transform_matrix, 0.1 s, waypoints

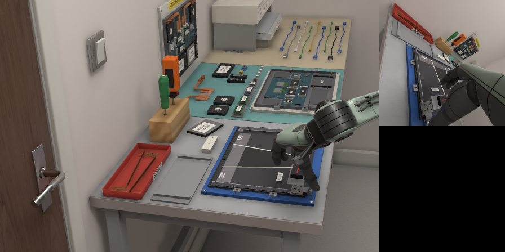R 487 53 59, -19 -26 -95, 40 -90 17, 105, tips 19 -8 149, 31 117 150, 8 117 150, -13 48 80. Base. Camera 883 1237 753, -11 -90 -42, -99 14 -5
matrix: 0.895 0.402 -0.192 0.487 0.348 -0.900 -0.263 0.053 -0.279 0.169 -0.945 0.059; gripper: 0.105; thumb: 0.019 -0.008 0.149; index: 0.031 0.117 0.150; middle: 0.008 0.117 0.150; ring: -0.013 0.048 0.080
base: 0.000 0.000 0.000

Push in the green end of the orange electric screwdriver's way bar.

matrix: 0.895 0.402 -0.192 0.486 0.347 -0.900 -0.264 0.043 -0.279 0.170 -0.945 0.084; gripper: 0.089; thumb: 0.019 0.001 0.149; index: 0.031 0.107 0.150; middle: 0.008 0.106 0.150; ring: -0.013 0.048 0.079
